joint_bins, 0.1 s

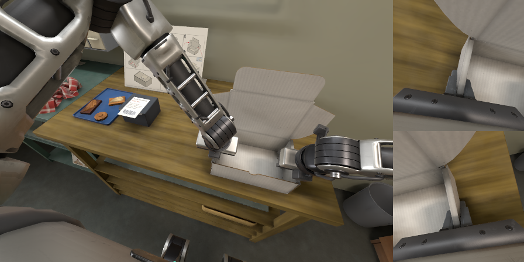R joints 96 47 -124 122 -130 60 90, 425 -181 22, 41 1 -91, 1 -100 -1, 10. L joints 113 3 -140 112 64 -47 -58, 424 45 24, 43 1 -90, 3 -100 0, 9. Torso joints 382. Base. Head 17 48. Camera 113 23 454, 64 19 -74, 29 -96 0

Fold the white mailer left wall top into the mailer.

128 128 128 128 128 128 128 21 128 128 128 128 128 128 128 22 128 128 128 128 128 128
